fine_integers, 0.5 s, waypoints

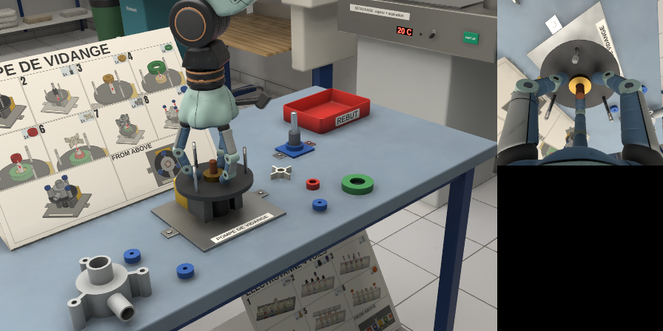R 477 280 85, 0 0 -100, -49 87 0, 42, tips 0 -29 146, 25 14 147, -25 15 147. Base. Camera -247 751 514, 72 -54 -44, -62 -78 -5
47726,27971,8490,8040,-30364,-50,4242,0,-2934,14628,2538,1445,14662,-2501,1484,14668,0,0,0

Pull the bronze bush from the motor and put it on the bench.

47728,27961,8460,7933,-30439,12,1618,0,-1985,14466,1400,808,14413,-1374,762,14415,-64,18,3
